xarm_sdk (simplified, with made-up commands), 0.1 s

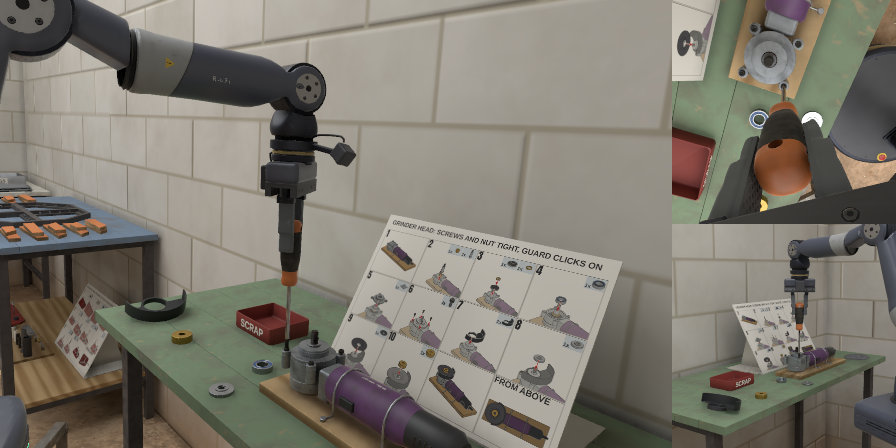R 531 115 249, 1 0 -100, -51 -86 0, 31. Camera 348 -617 411, 32 93 -17, 95 -32 6
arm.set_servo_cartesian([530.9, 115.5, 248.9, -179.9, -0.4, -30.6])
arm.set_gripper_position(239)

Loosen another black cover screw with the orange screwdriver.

arm.set_servo_cartesian([531.1, 115.4, 253.7, -179.7, -0.4, -48.4])
arm.set_gripper_position(3)
